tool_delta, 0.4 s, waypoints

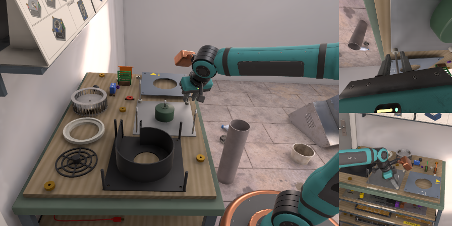R 114 504 859, -13 88 45, -95 1 -30, 26. Camera 560, 4 56 83, 100 -7 0

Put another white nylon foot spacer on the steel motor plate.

R496532460499500501508
